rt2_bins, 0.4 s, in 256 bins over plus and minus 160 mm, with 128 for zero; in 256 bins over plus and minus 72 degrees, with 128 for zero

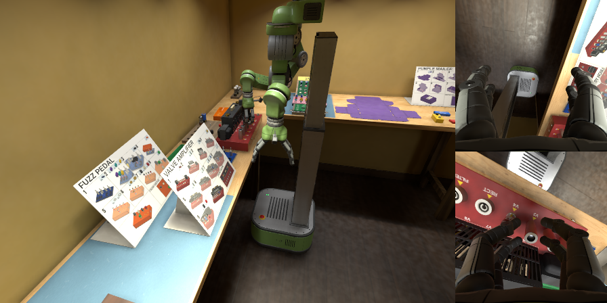R 263 76 133, 0 1 -100, -46 89 1, 31, tips 19 -24 146, 18 24 146, -18 23 146, -18 -24 146. L 44 574 203, 0 0 -100, 99 12 0, 126, tips 18 74 147, 18 -74 147, -18 -74 147, -18 74 147. Base. Camera -44 1382 722, 28 -81 -51, -95 -30 -4

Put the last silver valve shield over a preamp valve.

0 153 102 172 127 124 178 196 128 125 129 128 133 130 128 132 130 128 124 130 128 128 128 128 128 128 0 128 128 128 128 128 128 128 128 128 128 128 128 128 128 128
